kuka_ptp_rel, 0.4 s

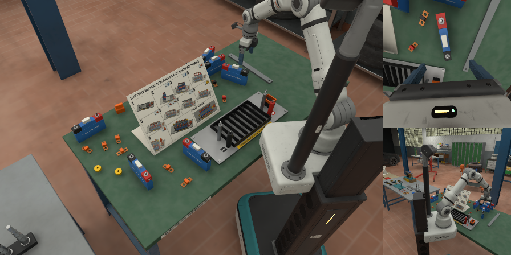R joints -20 38 93 0 50 -33, 605 194 182, -1 0 -100, 79 -61 -1, 110. Torso joints 593. Base. Camera -640 568 1117, 65 -5 -76, -8 -100 -1

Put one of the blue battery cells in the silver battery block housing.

PTP_REL {A1 -2.19, A2 4.70, A3 -6.27, A4 -0.15, A5 1.17, A6 -1.28}
GRIP(70.0)
